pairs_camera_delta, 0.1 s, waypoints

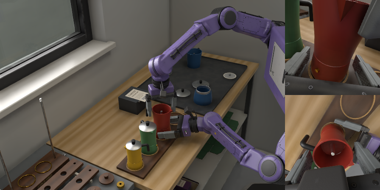R 79 64 1419, 5 85 52, 97 -17 18, 94. L 89 143 1467, -94 13 33, 22 -52 82, 94. Camera 940, -5 -85 -52

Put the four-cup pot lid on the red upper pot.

R: position x=-1 y=-17 z=-11 rotation rx=-0.1 ry=-0.5 rz=-0.4 | L: position x=+30 y=-4 z=-15 rotation rx=-0.4 ry=-0.4 rz=-0.1
